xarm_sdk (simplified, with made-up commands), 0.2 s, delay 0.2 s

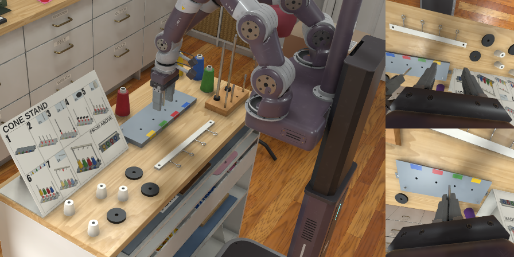R 507 43 141, 8 3 -100, -39 92 -1, 7. L 408 208 199, 0 0 -100, 0 100 0, 60. Base. Camera -371 1495 1188, 37 -72 -59, -85 -51 9
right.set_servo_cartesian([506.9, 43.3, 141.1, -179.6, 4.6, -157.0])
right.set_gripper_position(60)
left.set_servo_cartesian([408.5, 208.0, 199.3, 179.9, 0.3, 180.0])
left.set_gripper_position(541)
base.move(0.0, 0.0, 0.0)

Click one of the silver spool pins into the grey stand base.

right.set_servo_cartesian([535.9, 73.2, 112.7, -180.1, 5.3, -155.3])
right.set_gripper_position(3)
left.set_servo_cartesian([408.0, 208.2, 199.1, 179.9, 0.2, 180.0])
base.move(-0.1, 0.2, 0.0)
